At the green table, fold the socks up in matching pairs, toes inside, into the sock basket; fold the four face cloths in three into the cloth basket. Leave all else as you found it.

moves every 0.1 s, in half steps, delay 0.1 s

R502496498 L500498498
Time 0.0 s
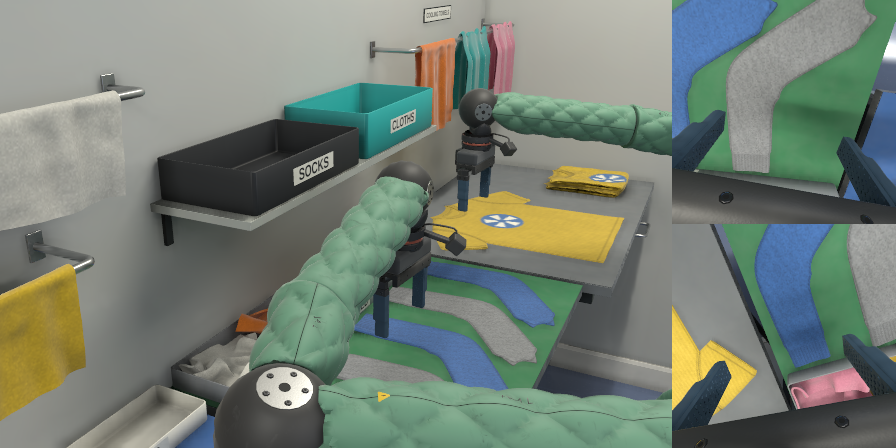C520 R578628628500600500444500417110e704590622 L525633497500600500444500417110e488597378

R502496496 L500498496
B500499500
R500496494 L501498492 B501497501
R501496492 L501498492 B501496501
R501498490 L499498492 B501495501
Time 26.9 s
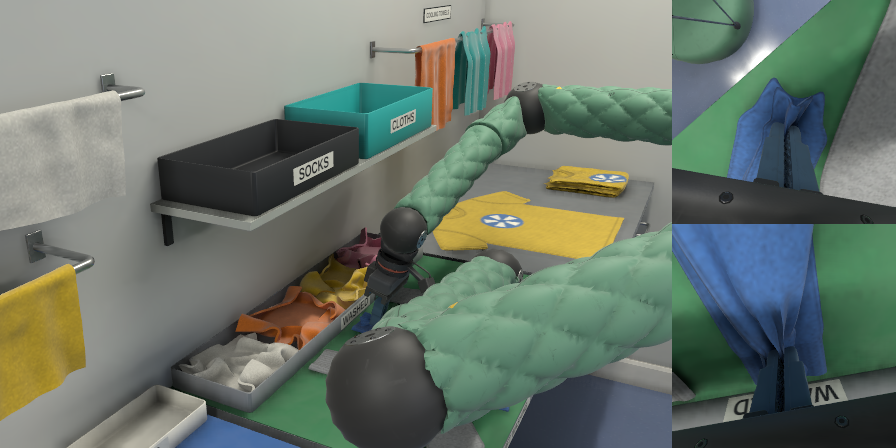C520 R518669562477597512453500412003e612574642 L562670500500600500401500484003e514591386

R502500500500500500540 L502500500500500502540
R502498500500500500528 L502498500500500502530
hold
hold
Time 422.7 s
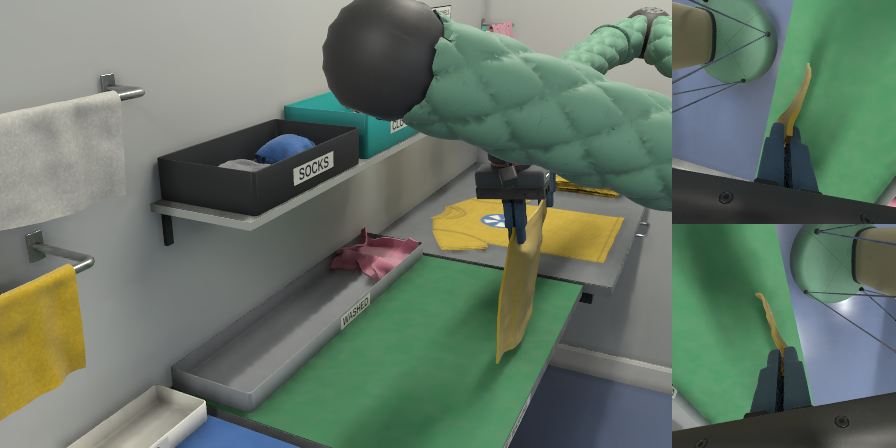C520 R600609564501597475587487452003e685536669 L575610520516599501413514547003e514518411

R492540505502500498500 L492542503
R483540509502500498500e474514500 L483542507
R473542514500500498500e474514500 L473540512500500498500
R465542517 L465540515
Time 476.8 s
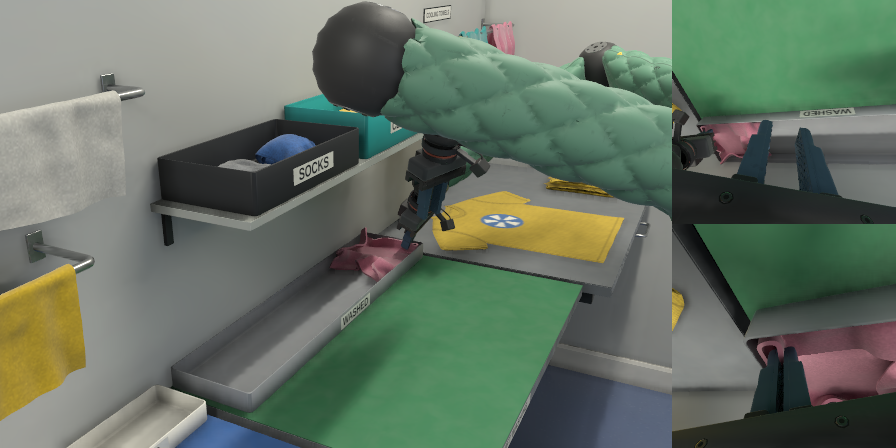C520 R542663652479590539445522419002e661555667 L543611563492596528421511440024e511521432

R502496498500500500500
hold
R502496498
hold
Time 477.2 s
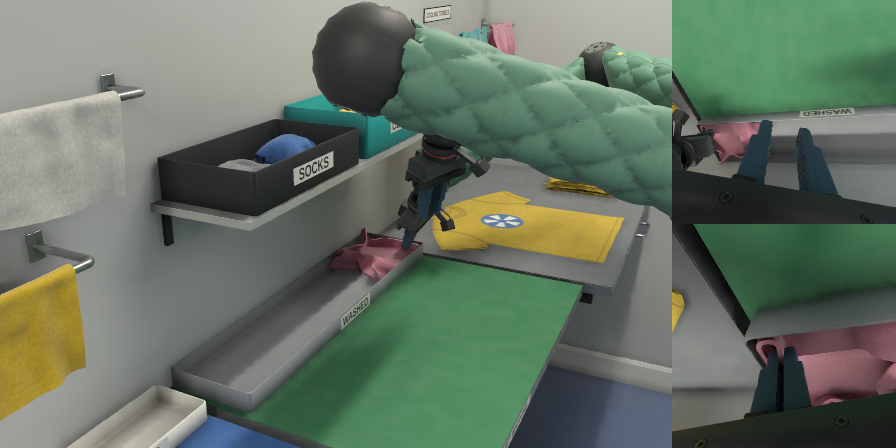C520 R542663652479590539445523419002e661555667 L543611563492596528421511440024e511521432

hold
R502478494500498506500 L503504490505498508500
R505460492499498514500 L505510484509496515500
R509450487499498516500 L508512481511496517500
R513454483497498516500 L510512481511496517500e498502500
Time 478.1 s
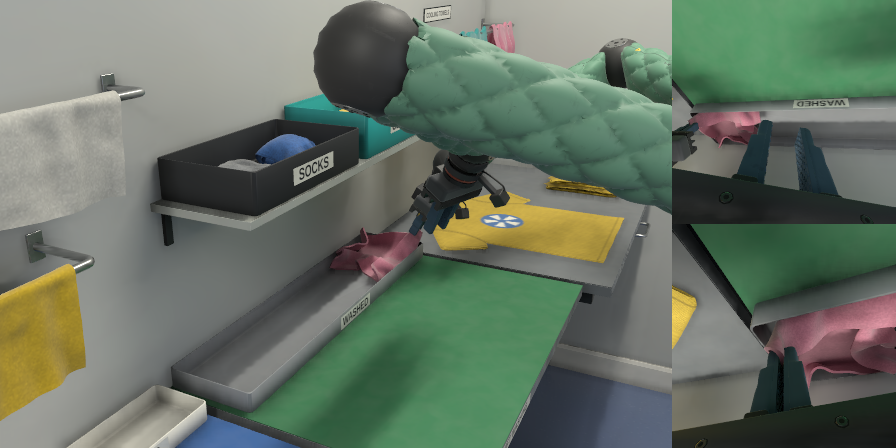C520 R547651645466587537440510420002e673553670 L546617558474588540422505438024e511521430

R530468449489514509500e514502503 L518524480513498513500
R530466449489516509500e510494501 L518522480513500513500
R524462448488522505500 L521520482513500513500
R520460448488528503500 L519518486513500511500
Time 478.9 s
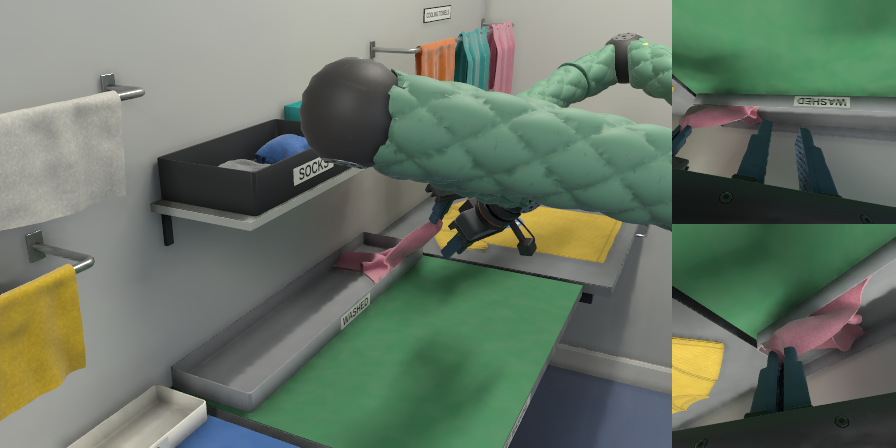C520 R556636624471590534417494444002e675550670 L554627552459574553422502437024e507535430

R514456447490532497500 L519518488511500509500
R510456447492532499500e459478489 L519516488511500509500
R506456453494530497500 L515516491509500509500
R502454456496528496500 L514512495509498509500
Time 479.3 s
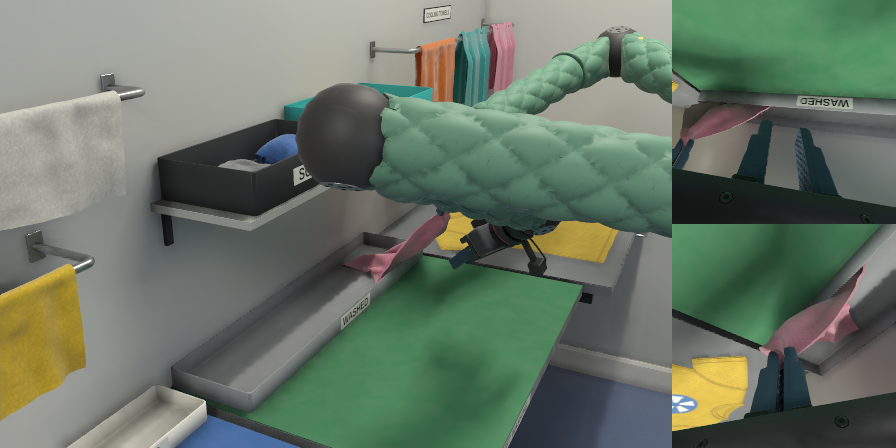C520 R558628614480592532407492465002e669546668 L557631550454567559422502437024e506542432

R499456460498528496500 L514512497507498507500
R497458460498528496500 L514510497507500507500
R497458462498528494500 L514510497507500507500
R499456460500528494500e446478478 L514510497509500507500
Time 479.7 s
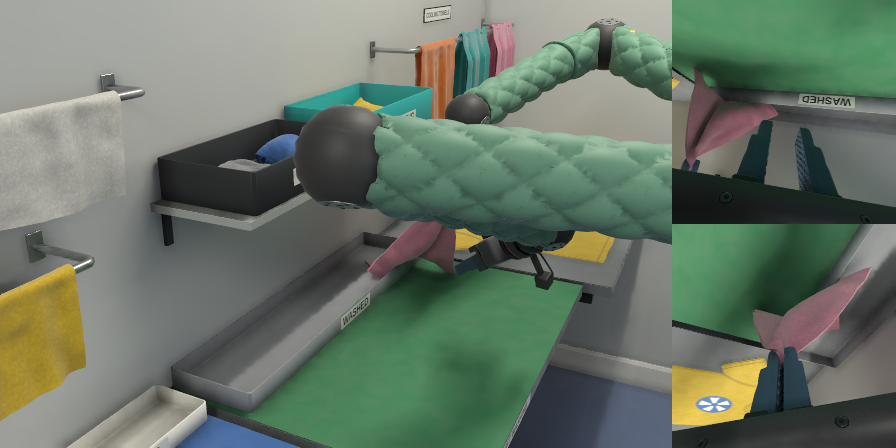C520 R558619606489594533401494485002e661542665 L560634550450561562422500437024e505548436

R499456460500526494500e450474478 L512508497508500505500
R497456460500526496500e452476478 L512508495506500505500
R497458462500526496500e454480478 L514508497507500507500
R497460464500528496500 L514508499507500507500
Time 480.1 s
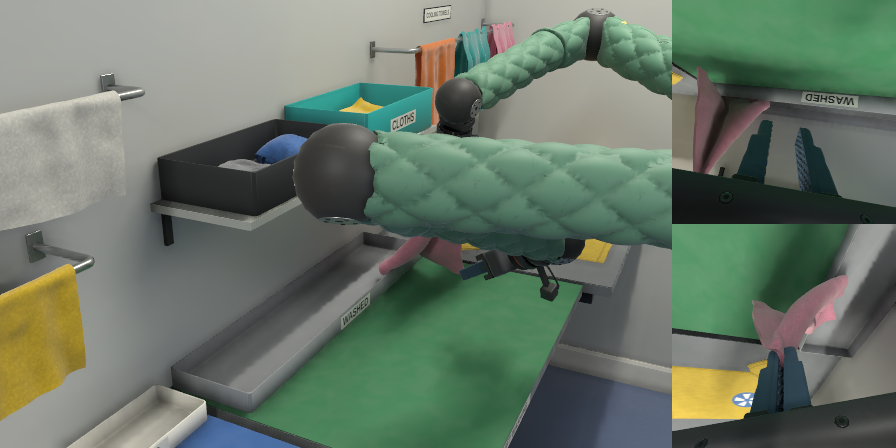C520 R557610598499594534400498504002e652536661 L562636550448556565422500437024e504554439

R495460466502526496500 L510508499506500505500e499518510
R494460470504526496500 L508506499506500503500
R494464474506526498500 L508504499504500504500
R494466474508526497500 L508504501504500504500
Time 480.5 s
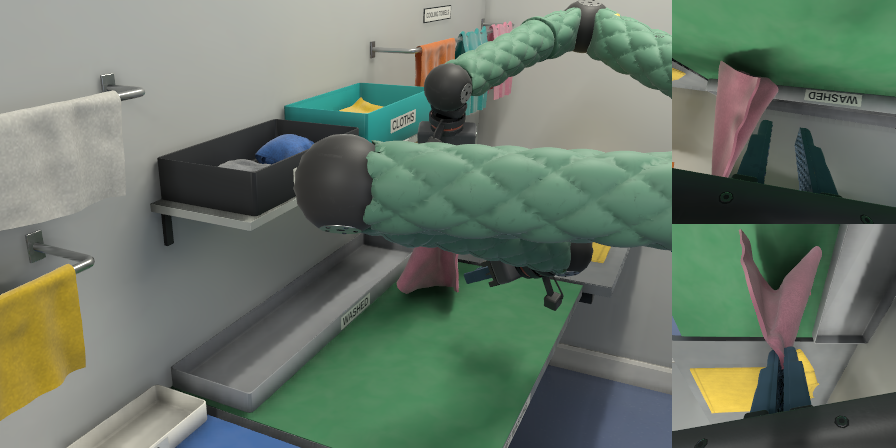C520 R556603592508593534403500523002e644530657 L564638550446551567422500437024e504558442

R492464475508524497500e459460465 L506504503
R492464475508524497500e462438457 L506504502504500504500
R492462475506526500500e466430453 L506502502
R494466476506524500500e470438456 L506502500504500504500
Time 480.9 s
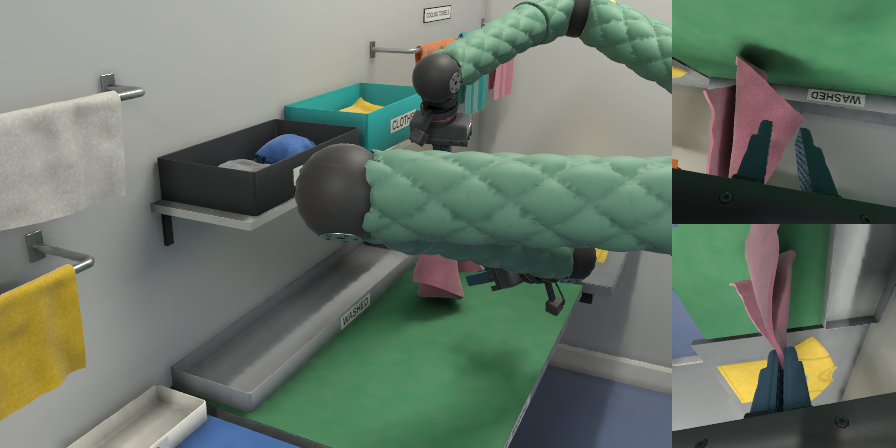C520 R554596587517591537408500540002e638521650 L565639551445548568422500437024e504561445

R497476484504514500500e477462470 L506500502
L504500500
R502496500500502500500
R502498500
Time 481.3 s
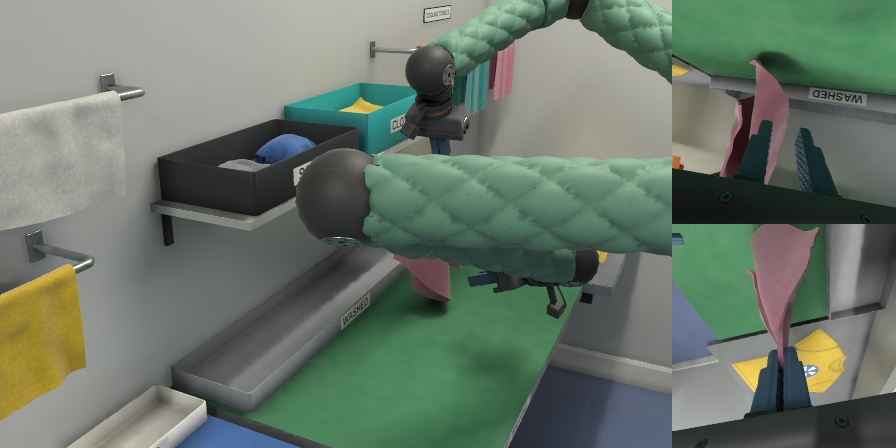C520 R553593585520590538412499548002e635511644 L566640551444546569422500437024e505563446

R502498498
hold
hold
L504498500
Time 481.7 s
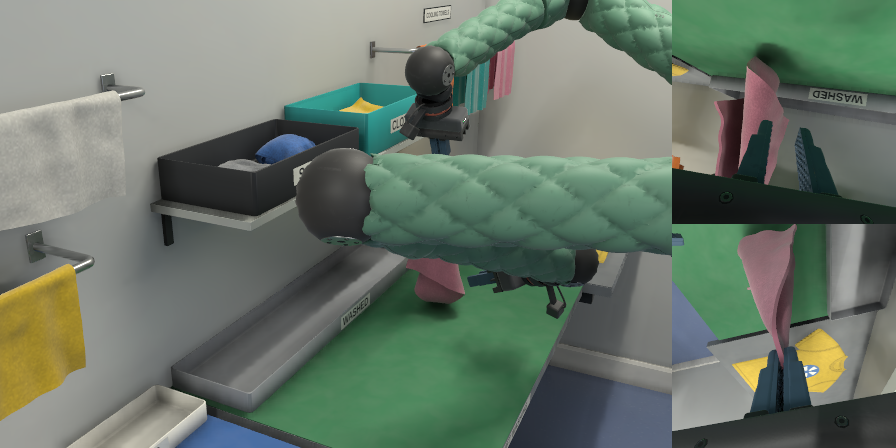C520 R553593585520590538412499548002e635511644 L566640551444546569422500437024e505563446

hold
L504498500
hold
hold
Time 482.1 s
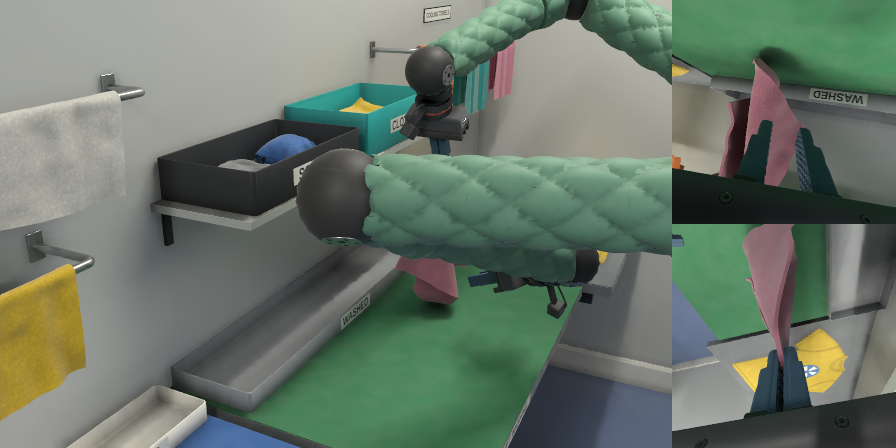C520 R553593585520590538412499548002e635511644 L566640551444546569422500437024e505563447

L502496498
hold
hold
hold
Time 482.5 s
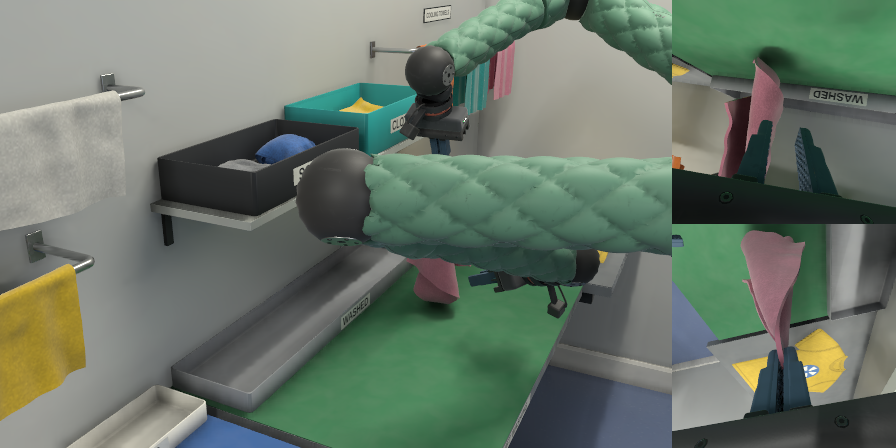C520 R553593585520590538412499548002e635511644 L566640551444546569422500437024e505563447

hold
hold
hold
hold
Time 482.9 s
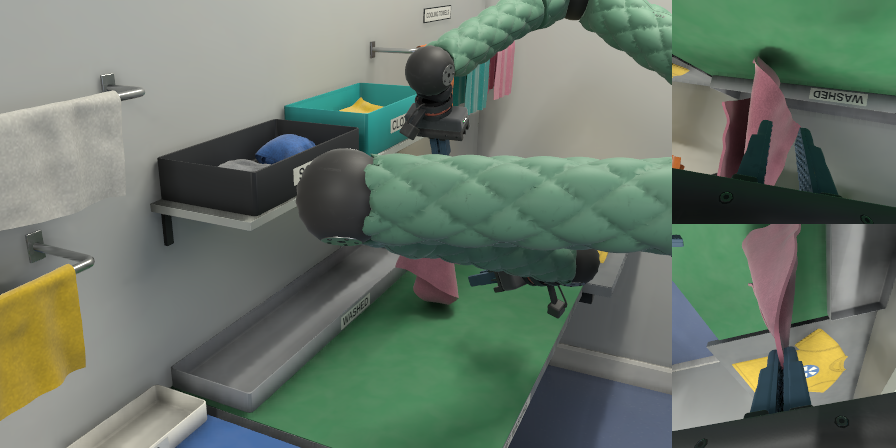C520 R553593585520590538412499548002e635511644 L566640551444546569422500437024e505563447

hold
hold
hold
hold
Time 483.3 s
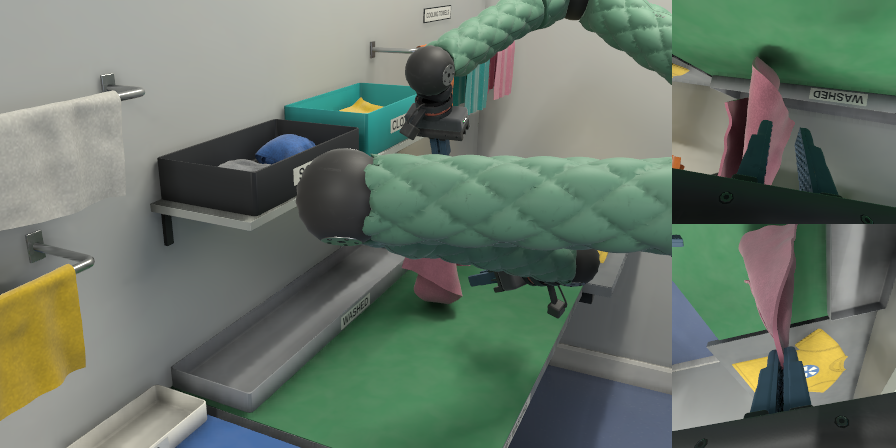C520 R553593585520590538412499548002e635511644 L566640551444546569422500437024e505563447

hold
hold
hold
hold
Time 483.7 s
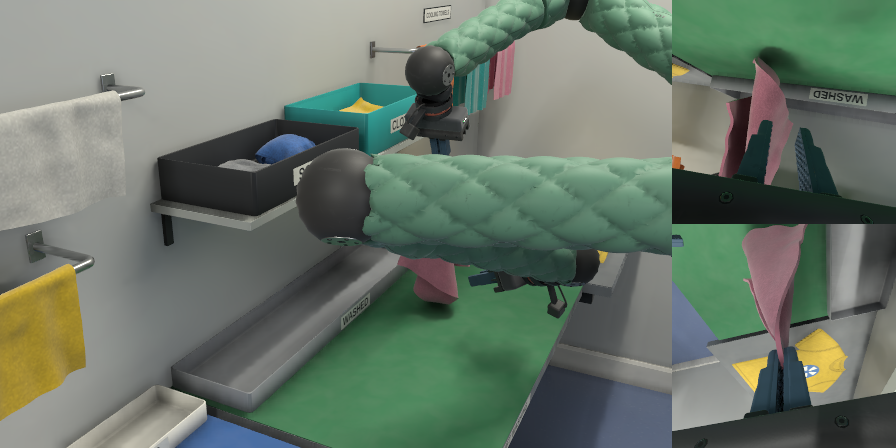C520 R553593585520590538412499548002e635511644 L566640551444546569422500437024e505563447

hold
hold
hold
hold
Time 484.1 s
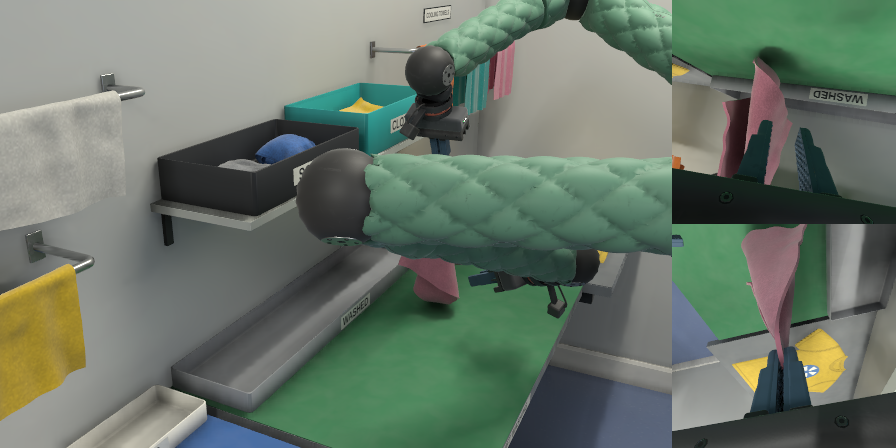C520 R553593585520590538412499548002e635511644 L566640551444546569422500437024e505563447

hold
hold
hold
hold
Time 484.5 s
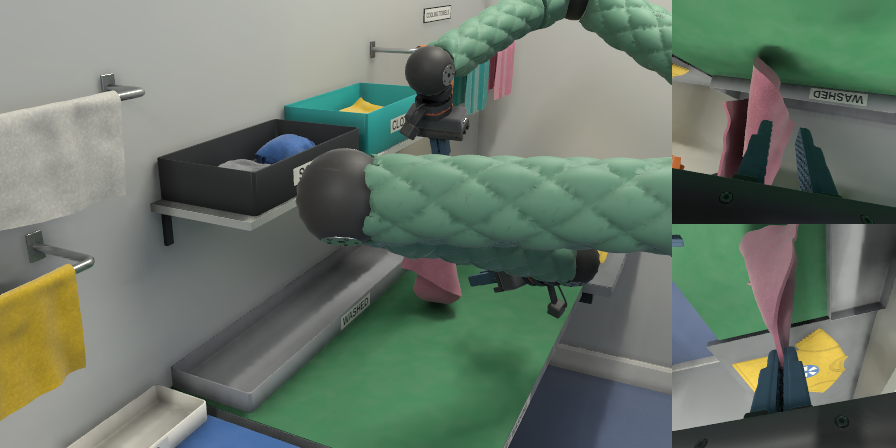C520 R553593585520590538412499548002e635511644 L566640551444546569422500437024e505563447

hold
hold
hold
hold
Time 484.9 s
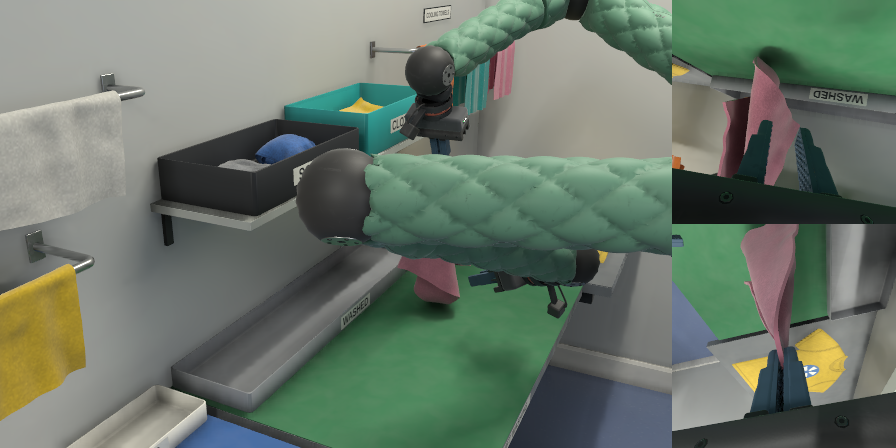C520 R553593585520590538412499548002e635511644 L566640551444546569422500437024e505563447

hold
hold
hold
hold
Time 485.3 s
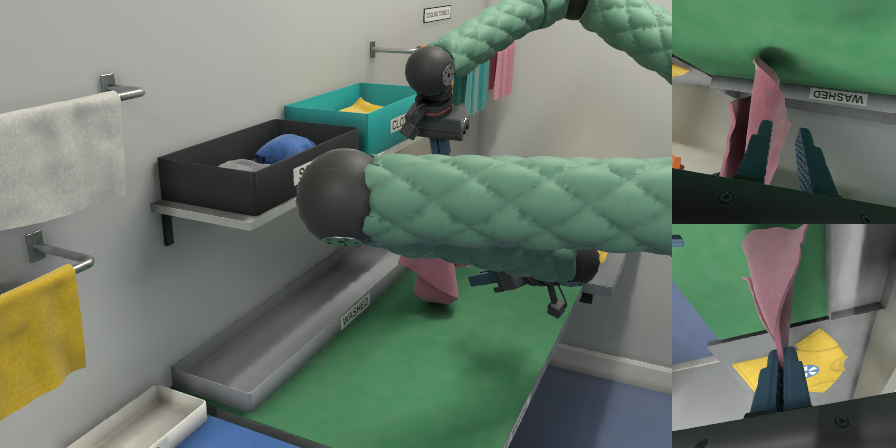C520 R553593585520590538412499548002e635511644 L566640551444546569422500437024e505563447

hold
hold
hold
hold
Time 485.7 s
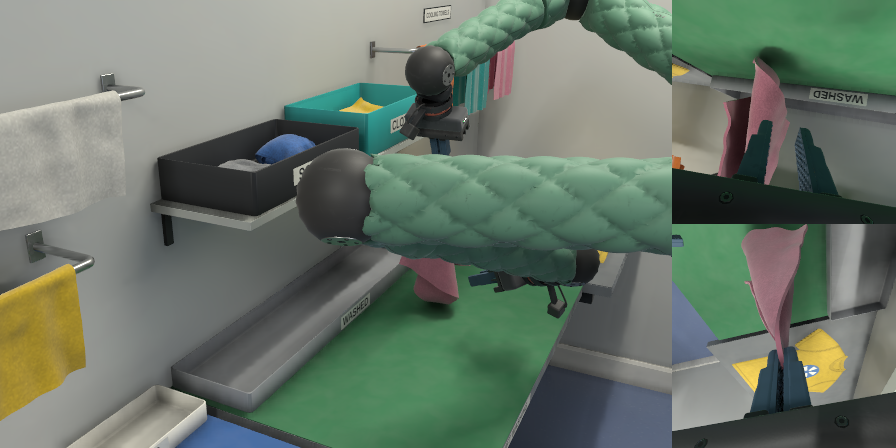C520 R553593585520590538412499548002e635511644 L566640551444546569422500437024e505563447

hold
hold
hold
hold
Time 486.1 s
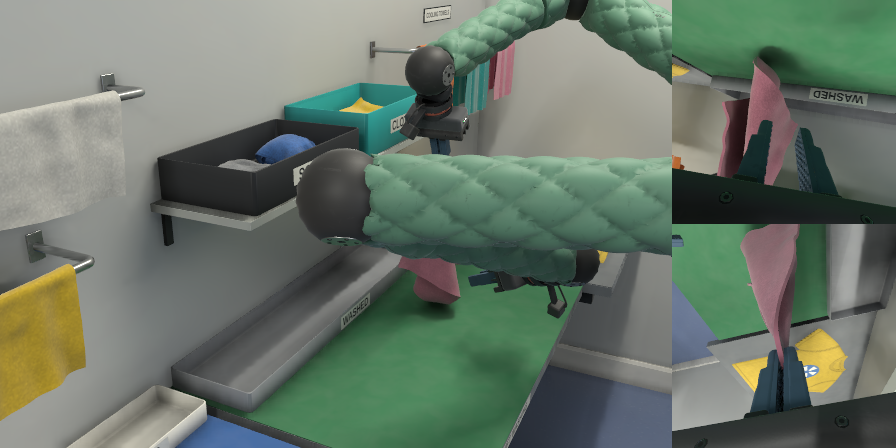C520 R553593585520590538412499548002e635511644 L566640551444546569422500437024e505563447

hold
hold
R502494498500488500500 L502496496500506500500
R502492500500478500500 L501496492500510500500
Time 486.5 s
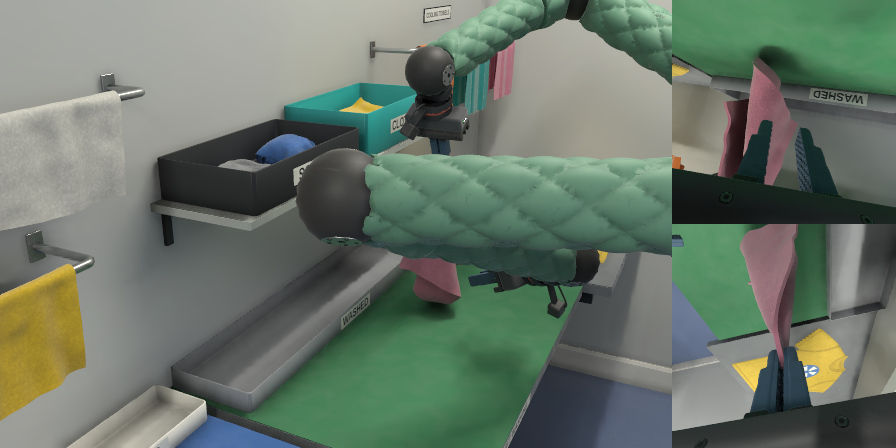C520 R553593585520590538412499547002e635511644 L566640551444546569422500437024e505563447

R502490500500472500500 L501494488500514500500e499476464
R504490500500472500500 L503494488500514500500
R504490498500472500500 L501494490500514500500
R502490500500470500500 L501496492500516500500
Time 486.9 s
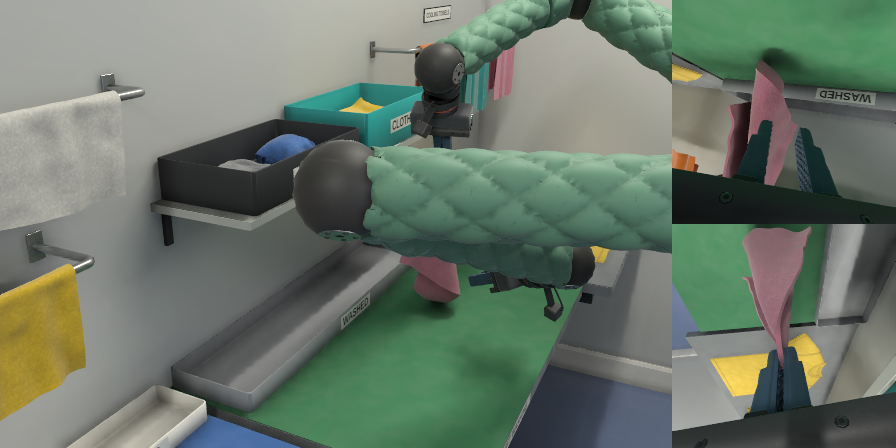C520 R553591585512590541404500529002e637511645 L566639549451546574416500445024e504559441

R502492500500470500500 L499496490500514500500e498492450
R502492498500472500500 L501494492500514500500e497504444
R502492498500474500500 L501494492500514500500e499508444
R502494498500474500500 L499494492500514500500e501510444
